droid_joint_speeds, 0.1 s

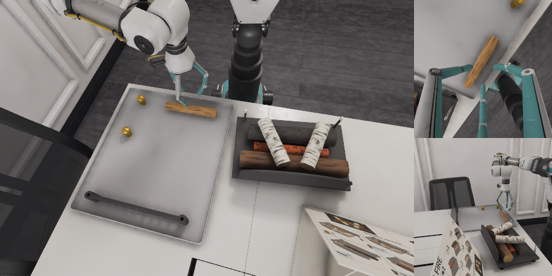R joints 111 68 -110 137 -90 81 77, 323 -208 86, -2 2 -100, -99 16 2, 58, tips 0 -35 200, 30 18 199, -30 17 200. Torso joints 260. Base. Camera 792 -65 694, -45 -10 -89, -9 99 -7

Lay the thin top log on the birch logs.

[-0.02, -0.25, -0.39, -0.39, 0.09, -0.22, -0.19, 0.67, 0.000, 0.000, 0.000, 0.000, 0.000, 0.000, 0.000, 0.000, 0.000, -0.023, 0.000, 0.000, 0.00]
